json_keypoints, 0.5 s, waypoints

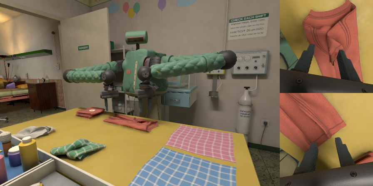R 594 213 899, 0 0 -100, 94 -35 0, 36. L 528 455 916, 0 -1 -100, 93 -37 1, 46. Base. Camera 1159 957 1143, -75 -64 -16, -65 76 -2
{"right": {"points": [593.3, 212.6, 1019.3, 567.5, 222.5, 899.3, 619.5, 203.0, 899.3]}, "left": {"points": [527.4, 456.6, 1035.8, 558.4, 443.3, 916.0, 497.1, 467.6, 915.6]}, "base": [0.0, 0.0, 0.000]}

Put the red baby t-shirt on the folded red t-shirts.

{"right": {"points": [584.8, 209.4, 1021.5, 568.7, 232.0, 901.5, 600.3, 186.3, 901.5]}, "left": {"points": [540.7, 492.6, 1041.3, 560.8, 463.3, 921.5, 520.8, 520.6, 921.2]}}
